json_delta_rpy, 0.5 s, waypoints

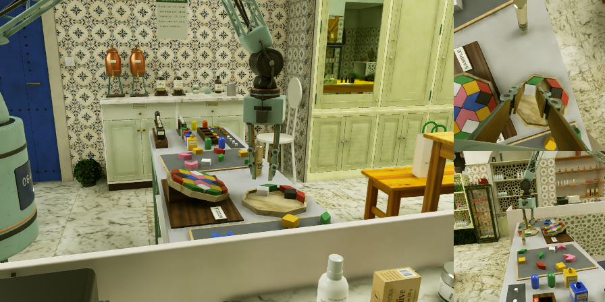R 825 -19 830, 1 0 -100, 88 -48 1, 39. Camera 449 -1046 1204, 23 93 -27, 97 -24 1

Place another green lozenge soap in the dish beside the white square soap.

{"arm": {"position": {"x": -15.4, "y": 93.9, "z": 52.1}, "rotation": {"roll": -0.4, "pitch": 0.6, "yaw": -4.4}}}
